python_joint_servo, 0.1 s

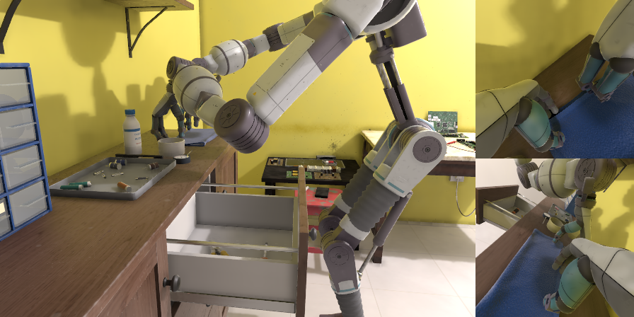R joints 100 57 -99 98 113 -44 -55, 664 -212 274, 0 3 -100, 18 98 3, 61, tips 21 18 153, 30 99 155, 5 98 154. L joints 62 14 -48 98 24 -97 44, 689 -48 254, -26 3 -97, -96 10 26, 44, tips 21 -26 153, 30 -90 155, 6 -90 154. Torso joints 481. Camera 233 1221 520, 16 -95 -26, -99 -16 -1
right.servo_j([1.742, 1.002, -1.730, 1.716, 1.973, -0.763, -0.967])
right.gripper.move(0.061)
right.move_thumb(0.021, 0.018, 0.153)
right.move_index(0.030, 0.099, 0.155)
right.move_middle(0.005, 0.098, 0.154)
left.servo_j([1.078, 0.252, -0.845, 1.708, 0.417, -1.687, 0.771])
left.gripper.move(0.044)
left.move_thumb(0.021, -0.026, 0.153)
left.move_index(0.030, -0.090, 0.155)
left.move_middle(0.006, -0.090, 0.154)
torso.move(0.481)

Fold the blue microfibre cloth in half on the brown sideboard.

right.servo_j([1.741, 1.001, -1.728, 1.712, 1.974, -0.765, -0.969])
right.move_middle(0.005, 0.099, 0.154)
left.servo_j([1.077, 0.251, -0.846, 1.700, 0.419, -1.689, 0.769])
left.gripper.move(0.047)
left.move_index(0.030, -0.096, 0.155)
left.move_middle(0.005, -0.090, 0.155)
